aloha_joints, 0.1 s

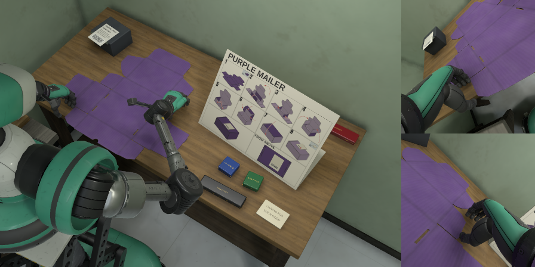R joints 37 31 -61 84 5 -50 61, 570 -127 821, 20 -1 -98, 98 3 20, 45, tips 14 17 124, 21 77 125, 4 77 125, -12 77 122, -28 80 109. L joints 10 56 -38 112 30 -53 36, 410 236 818, -9 1 -100, -98 18 9, 45, tips 15 -17 124, 21 -77 125, 4 -77 125, -12 -77 122, -28 -79 109. Torso joints 346. Base. Camera -241 -602 2103, 50 22 -84, 41 -91 0
[0.167, 0.977, -0.657, 1.947, 0.521, -0.926, 0.630, 0.47, 0.015, -0.017, 0.124, 0.021, -0.077, 0.125, 0.004, -0.077, 0.125, -0.012, -0.077, 0.122, -0.028, -0.079, 0.109, 0.653, 0.548, -1.057, 1.464, 0.080, -0.866, 1.057, 0.47, 0.014, 0.017, 0.124, 0.021, 0.077, 0.125, 0.004, 0.077, 0.125, -0.012, 0.077, 0.122, -0.028, 0.080, 0.109, 0.346, 0.000, 0.000, 0.000]

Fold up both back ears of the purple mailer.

[0.134, 0.947, -0.655, 1.991, 0.441, -0.984, 0.724, 0.47, 0.015, -0.017, 0.124, 0.021, -0.077, 0.125, 0.004, -0.077, 0.125, -0.012, -0.077, 0.122, -0.028, -0.079, 0.109, 0.665, 0.570, -1.063, 1.443, 0.119, -0.798, 1.013, 0.47, 0.014, 0.016, 0.124, 0.021, 0.077, 0.125, 0.004, 0.078, 0.125, -0.012, 0.077, 0.122, -0.028, 0.080, 0.109, 0.346, 0.000, 0.000, 0.000]
